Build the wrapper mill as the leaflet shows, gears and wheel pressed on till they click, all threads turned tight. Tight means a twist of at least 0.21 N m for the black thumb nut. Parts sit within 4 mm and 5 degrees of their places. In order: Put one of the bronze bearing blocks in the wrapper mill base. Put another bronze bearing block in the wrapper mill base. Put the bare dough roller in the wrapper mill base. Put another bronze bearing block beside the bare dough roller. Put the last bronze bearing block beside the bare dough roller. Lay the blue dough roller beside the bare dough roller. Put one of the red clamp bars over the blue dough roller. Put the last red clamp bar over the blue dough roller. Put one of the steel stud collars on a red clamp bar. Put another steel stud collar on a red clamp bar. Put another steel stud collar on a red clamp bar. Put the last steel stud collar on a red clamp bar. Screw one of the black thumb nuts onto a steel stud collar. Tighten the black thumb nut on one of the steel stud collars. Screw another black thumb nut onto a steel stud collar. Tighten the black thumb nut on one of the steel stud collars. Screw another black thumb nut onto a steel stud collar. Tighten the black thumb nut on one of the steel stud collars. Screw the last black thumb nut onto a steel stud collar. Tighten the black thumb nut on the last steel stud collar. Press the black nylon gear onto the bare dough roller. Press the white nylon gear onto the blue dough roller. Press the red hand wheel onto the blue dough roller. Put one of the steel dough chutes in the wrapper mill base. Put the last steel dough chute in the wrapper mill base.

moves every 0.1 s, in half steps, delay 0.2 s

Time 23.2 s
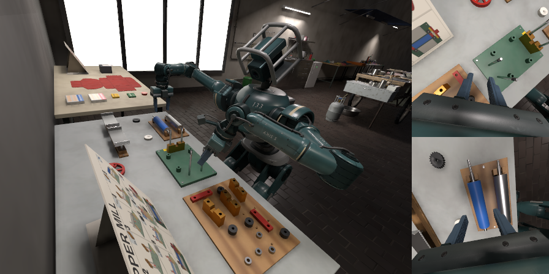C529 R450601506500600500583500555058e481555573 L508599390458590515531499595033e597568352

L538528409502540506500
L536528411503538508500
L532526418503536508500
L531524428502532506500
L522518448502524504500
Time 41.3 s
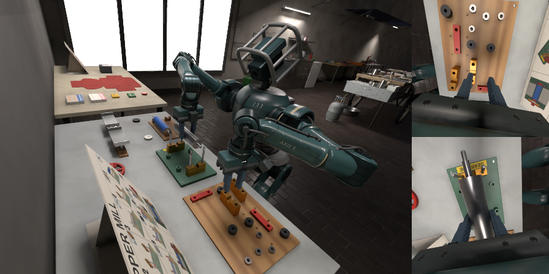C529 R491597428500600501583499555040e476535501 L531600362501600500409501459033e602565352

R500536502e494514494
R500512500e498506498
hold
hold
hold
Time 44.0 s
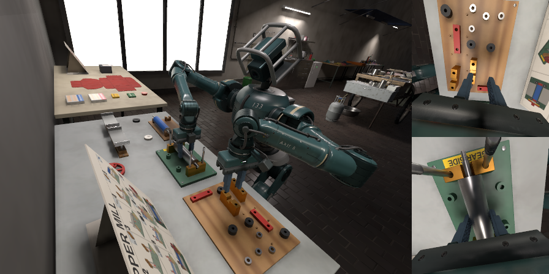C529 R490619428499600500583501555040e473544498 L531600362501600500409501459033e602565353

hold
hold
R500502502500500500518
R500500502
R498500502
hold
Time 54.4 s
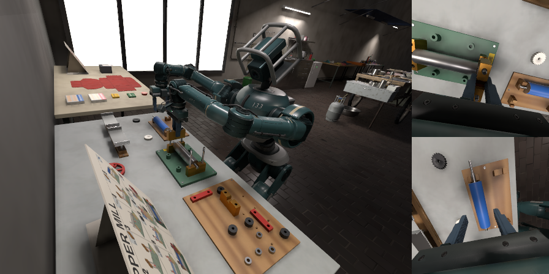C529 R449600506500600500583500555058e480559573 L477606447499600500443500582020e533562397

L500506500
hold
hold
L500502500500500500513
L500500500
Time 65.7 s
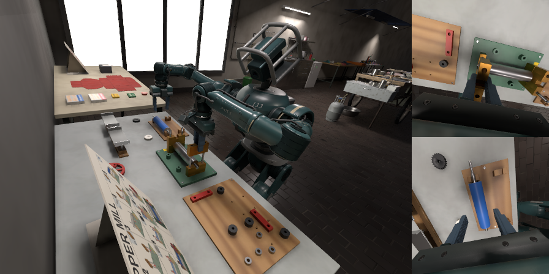C529 R449600506500600500583500555058e480558573 L503597409499600501445499583020e563558365

hold
hold
L500522500
L500546500
L500552500e504520494
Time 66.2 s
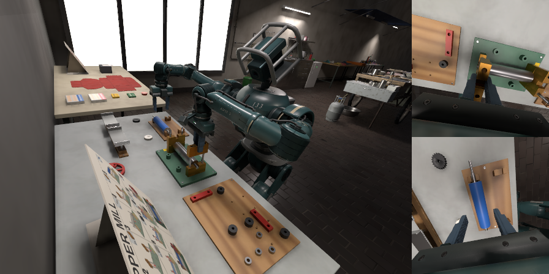C529 R449600506500600500583500555058e480558573 L503598409500600501445499583020e562558365

L500546502e502516496
L500532502e502514496
L502520500e500512498
Le502506498
L500500500
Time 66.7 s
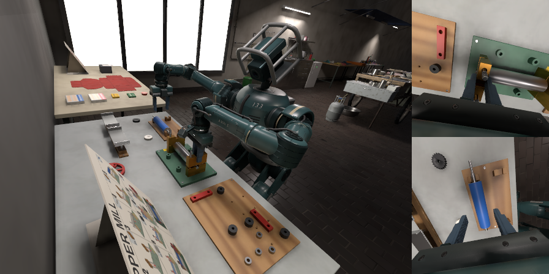C529 R449600506500600500583500555058e480558573 L503610409500600501445499583020e563564364

hold
hold
L500502500500500500513
L500500500
hold
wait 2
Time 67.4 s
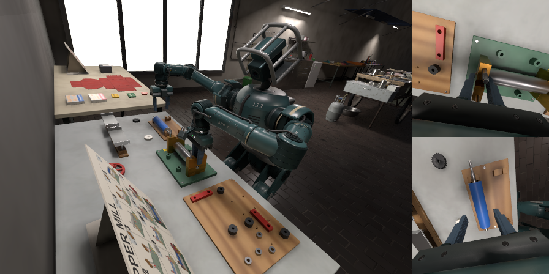C529 R449600506500600500583500555058e480558573 L503611409500600501445499583031e563564364

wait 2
R513516481 L502474500
R523534460 L502450500
R530544448500500498500 L500442498
R532548446 L503448492
R527538456 L516468471e527484488
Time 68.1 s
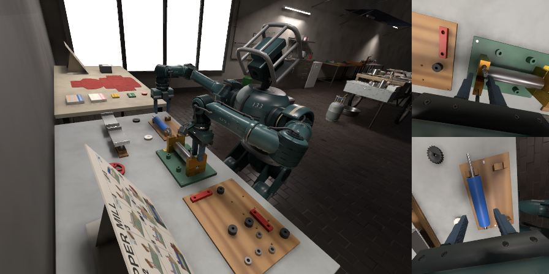C529 R452603502499600500583500555058e479558571 L503606409500600501445499583033e563562364

R518524471 L530490448e548496475
R509510485 L543502429e562508468
R504502496 L550504416e576514465
L550504412e578516469
L550504410e578514475
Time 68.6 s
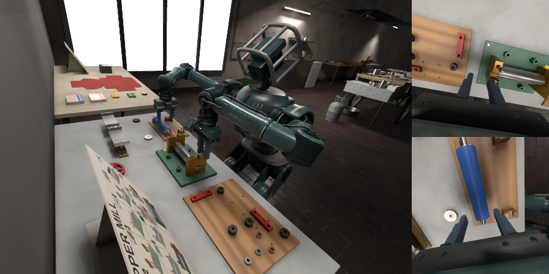C529 R457612492500600500583500555058e475556564 L509599398499600501445499583033e572559360

L552504410
L552504412
R500500500 L547502421
L541502431
L531502450
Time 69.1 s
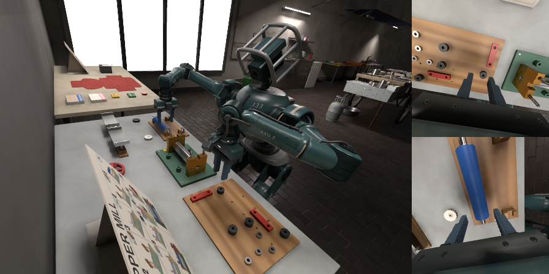C529 R458612492500600500583500555058e475556565 L524600374499600501445499583033e594564353

L518502469
L507500485
L502500496
hold
hold
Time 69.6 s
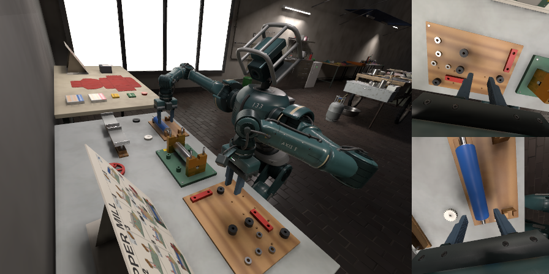C529 R458612492500600500583500555058e475556565 L531600362499600501445499583033e603566352

R489508515
R478518532e512512523
R471526546e516518531
R469528548
R477532538
R486534523
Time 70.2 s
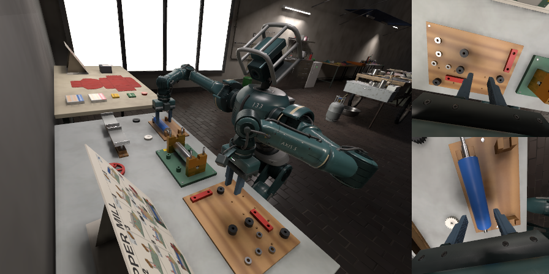C529 R453615498500600500583500555058e477559569 L531600362499600501445499583033e603566352

R493530509
R498524502
R500512500
hold
hold
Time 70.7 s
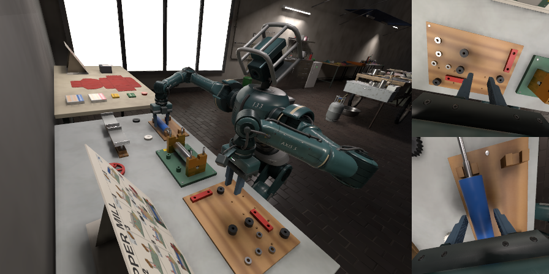C529 R450623503500600500583500555058e479563572 L531600362499600501445499583033e603566352

R500500500500500500460
R500500500500500500460
R500500500500500500460
R500500500500500500460
R500500500500500500460
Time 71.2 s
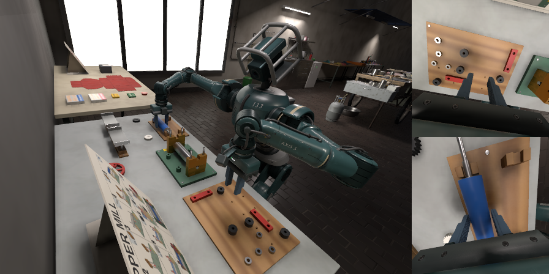C529 R450624503500600500583500555043e479563572 L531600362499600501445499583033e603566352

hold
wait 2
R500474500
R500448500
R502424498
R504414494500500502500
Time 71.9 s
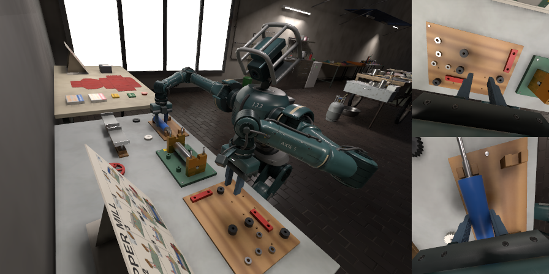C529 R450621504501600500583499555040e479563572 L531600362500600501445499583033e603566352

R510428475e495466482
R523446454e488460469
R533456434e481456453
R541458421e478452439
R546458413e479450431
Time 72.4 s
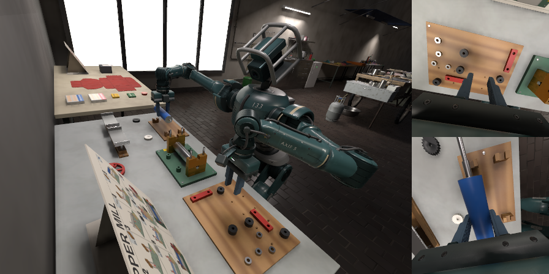C529 R453603497500600500583500555040e478556569 L531600362499600501445499583033e603566352

R548458412e483452427
R546460413e489452427
R544464415e493456422
R544476415e494464420
R546490413e496470416
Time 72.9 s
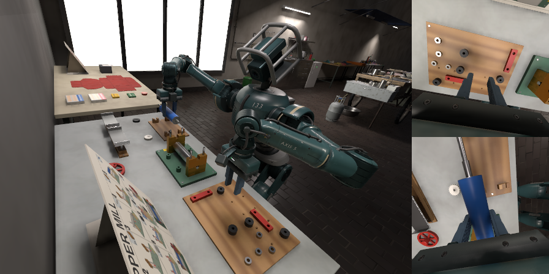C529 R466593473500600501583500555040e473543549 L531600362499600500445499583033e603566352

R548496410e500476412
R548498408e506478409
R548500408e512482407
R548500408e516488409
R544500415498500500500e518494415
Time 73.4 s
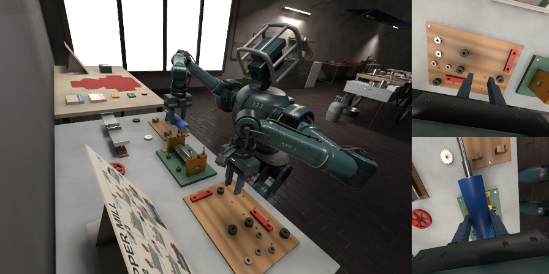C529 R479592448500600501583500555040e472535525 L531600362499600500445499583033e603566352

R539502425e519498425
R526512448e512504447
R516524469e504508468
R505530488e499510484
R500524498e496508496
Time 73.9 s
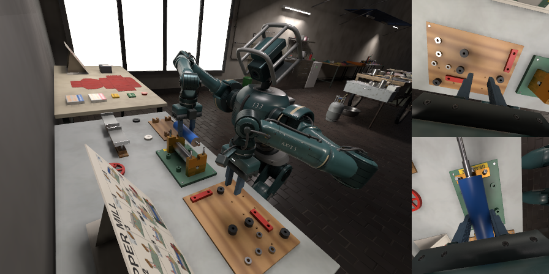C529 R489595429500600500583500555040e477534503 L531600362499600501445499583033e603566352

R500512502e496506500
hold
hold
hold
R500496500
hold
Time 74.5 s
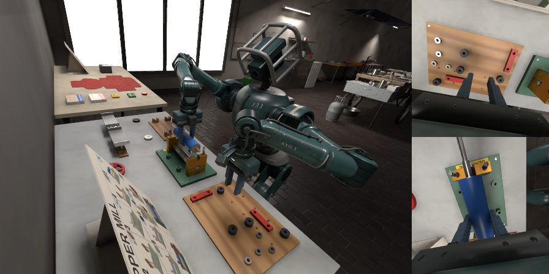C529 R490600428500600500584500555040e476536501 L531600362499600501445499583033e603566352

hold
R500498502
R500502502
R500504502
R502506502
R502506502500500498500
R500506502
R500506502
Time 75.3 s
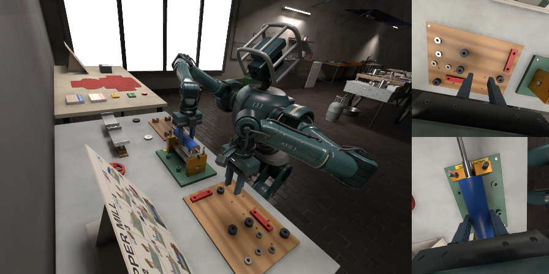C529 R490602428500600500584500555040e476537501 L531600362499600501445499583033e603566352

R500506500
R500506500
R502506500
R502506500
R500504500
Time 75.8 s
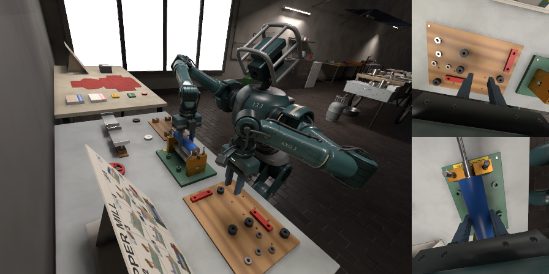C529 R490605428501600500584499555040e475538501 L531600362499600501445499583033e603566352

R500504500
R500506500
R500506500
R500506502
R502506502
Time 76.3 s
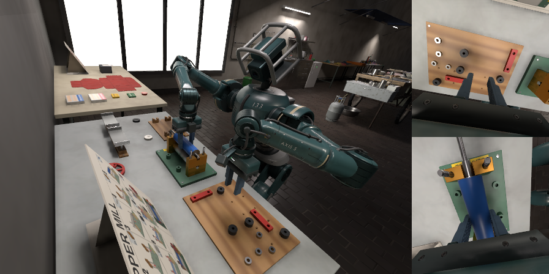C529 R490607428501600500584499555040e474539500 L531600362499600501445499583033e603566352

R500506500
R500504500
hold
hold
R500504502500500500518
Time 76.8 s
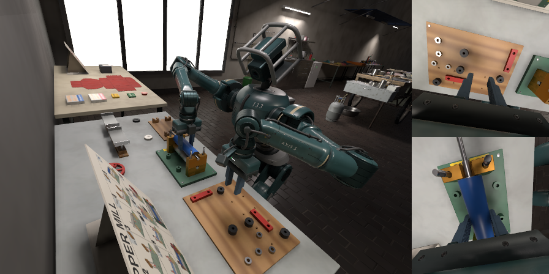C529 R490609428500600500584500555040e474540500 L531600362499600501445499583033e603566352

R500500502
hold
hold
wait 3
R498476502 L485514515
R494452506500500500497e509476513 L468530532500500498500
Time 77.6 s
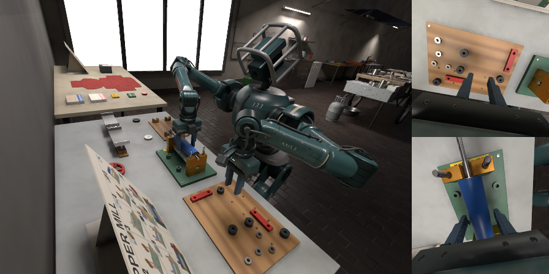C529 R490609429500600500584500555058e474540500 L531600362499600501445499583033e603566352

R483446521 L453542549
R471450542 L444550558498498500500e438502506
R458458563 L444552558
R447464580 L451544551
R442478586 L466532536
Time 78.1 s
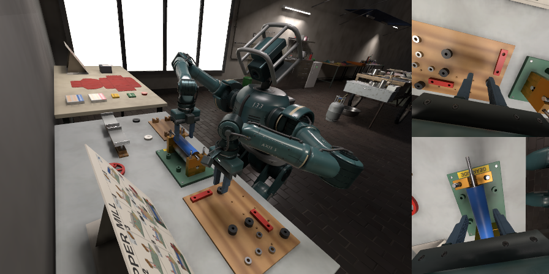C529 R486599433500600500584500555055e474536507 L521609371501600500444500583033e592567353

R442490588e492506591 L479520521
R442494590 L491510511
R440494590
R440496590
R442498588
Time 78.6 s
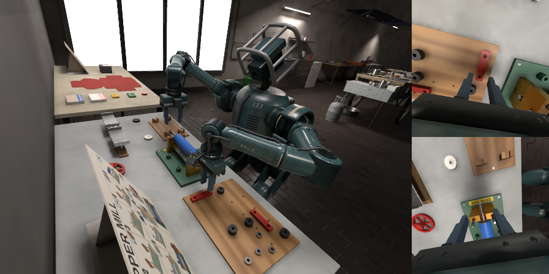C529 R471593457501600499584500555055e471537532 L513617380500600500444501583033e583569355

R440496590502502502500e511526573
R440496588e517520567
R440494588
R440496588
R446496582502500500500
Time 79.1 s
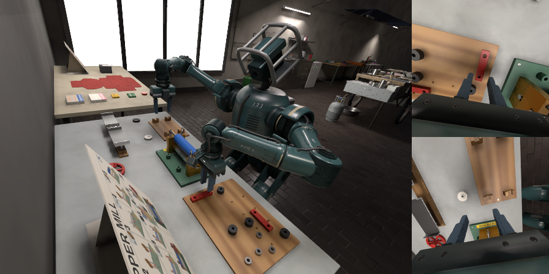C529 R454592482500600500584500555055e473545554 L513617380500600500444500583033e583569355

R455496571
R466498553
R478498532
R489498515
hold
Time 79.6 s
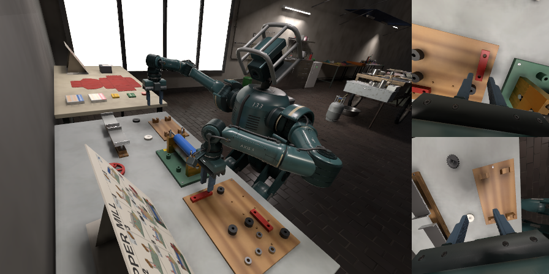C529 R441591502500600500584500555055e477552566 L513617380500600500444500583033e583569355

hold
hold
L509512507
L517528513
L517536511
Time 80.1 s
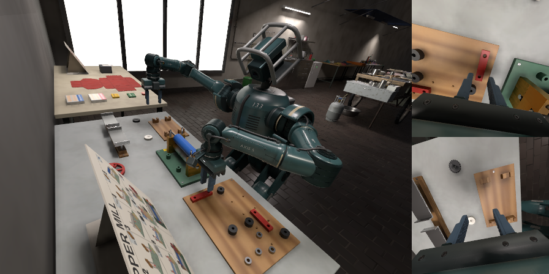C529 R440591504500600500584500555055e477553567 L513617380500600500444500583033e583569355

L510536505500502500500
L506530504
L502522502
L500512500
hold
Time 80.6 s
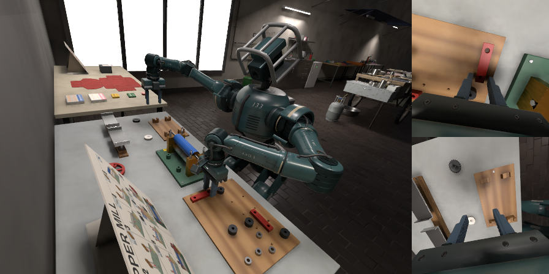C529 R440591504500600500584500555055e477553567 L516626382500600499445501583033e585573354

hold
L500500500500500500467
hold
hold
hold
hold
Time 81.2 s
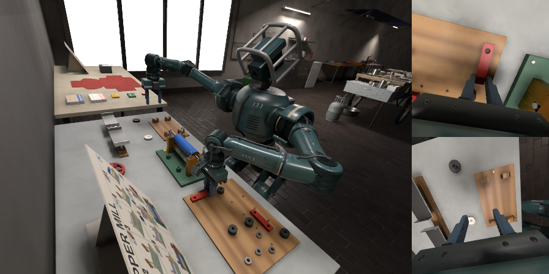C529 R440591504500600500584500555055e477553567 L516627382500600500445500583020e585574354

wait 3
L500476502
L496452506
L486434525
L479426544500498500500
L474422556e451458519
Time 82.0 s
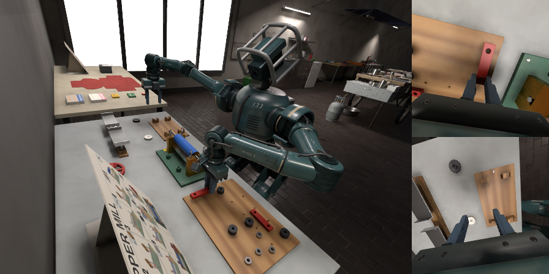C529 R440591504500600500584500555055e477553566 L516622383500600500445500583019e585572354

L472422558e450454524
L472424558e450456528
L472430558
L472452560
L469472566
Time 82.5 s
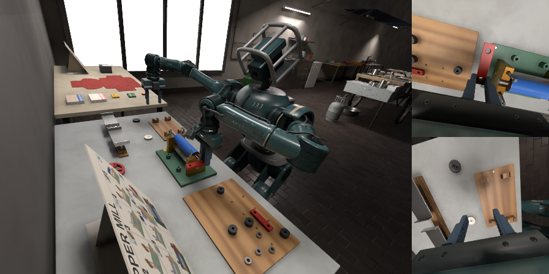C529 R440591504500600500584500555055e477553566 L509601398500600500444500583019e572561360

L463488579
L458498589
L456502593e436484559
L456500595
L456500593
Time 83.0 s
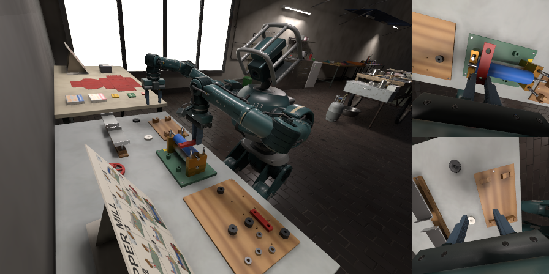C529 R440591504500600500584500555055e477553566 L500594418501600500444501583019e555555371

L456500591
L462500583500498502500
L467500572
L476500554502500502500
L484498533
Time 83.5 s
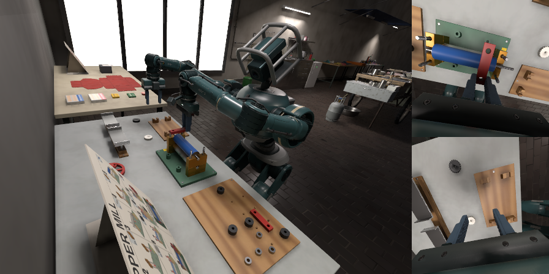C529 R440591504500600500584500555055e477553566 L488594443501600500444501583019e539553391

L493500515
hold
hold
hold
hold
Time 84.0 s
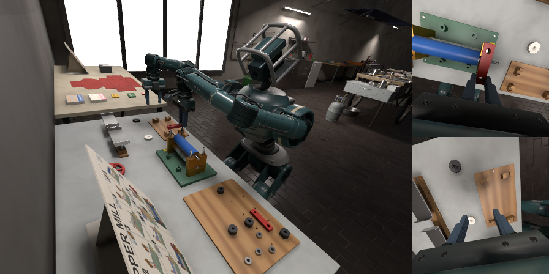C529 R440591504500600500584500555055e477553566 L484594452500600501444500583019e535553398

L500498500
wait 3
L500500500
L500502500
L502506500
L502506500498500502500
L502506500
L500508500e500498500
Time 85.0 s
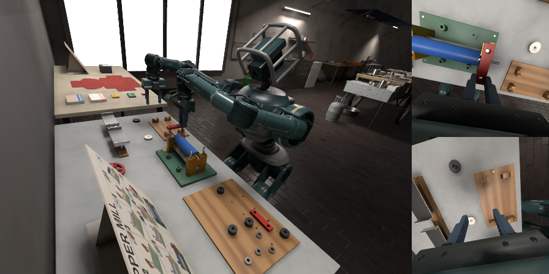C529 R440591504500600500584500555055e477553567 L484595451500600500444500583019e535553398

L500510500e500498500
L500510500
L500510500
L500510500
L500510500
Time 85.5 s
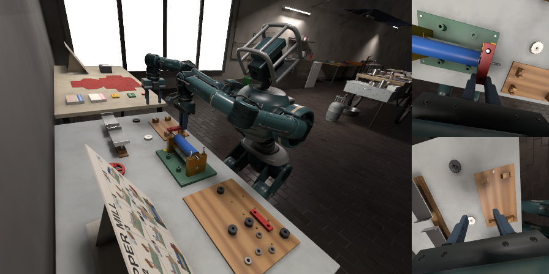C529 R440591504500600500584500555055e477553567 L484598452499600500444500583019e535553397

L500510500
L500510500
L500510500
L500510500500502500500
L500516500
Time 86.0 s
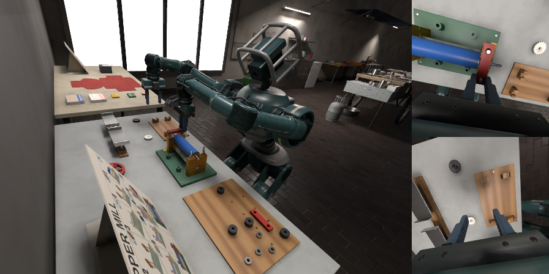C529 R440591504500600500584500555055e477553567 L484600452499600500444500583019e535555397

L500500500500500500500
hold
hold
hold
hold
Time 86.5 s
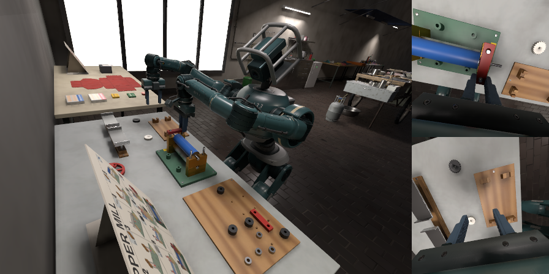C529 R440591504500600500584500555055e477553567 L484600452499600500444499583019e535555397

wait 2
L498500496
L498502496
L500502500
L500502506
L502502506
L502502500
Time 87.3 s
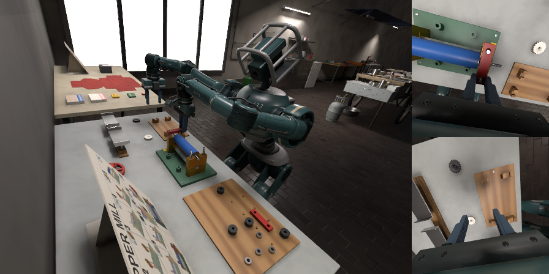C529 R440591504500600500584500555055e477553567 L484600452499600500444499583019e535555397

L502502494
L502502494500500498500
L498500500
L498502502
L500506502
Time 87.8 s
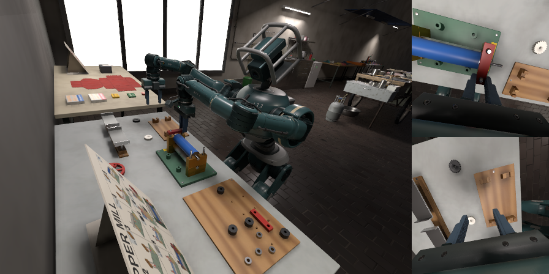C529 R440591504500600500584500555055e477553567 L484601451500600500444500583019e535556396

L500508500
L500508500
L500508500
L500510500
L500510500
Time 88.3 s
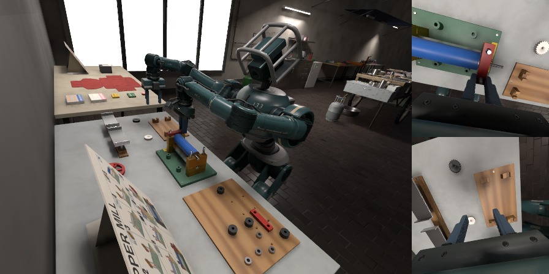C529 R440591504500600500584500555055e477553567 L484603452500600500444500583019e535556397

L500510500
L500506500
hold
hold
L500502500500500500511
L500500500
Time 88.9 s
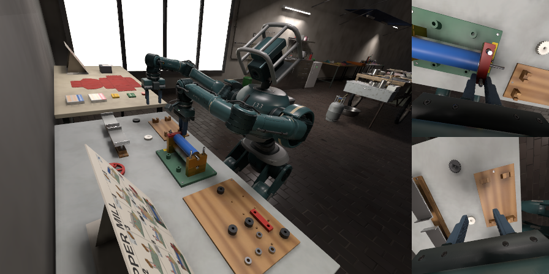C529 R440591504500600500584500555055e477553567 L484605452500600500444500583019e534558396

hold
hold
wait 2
L500476500
L502452498500502498503
L506446494500504498500
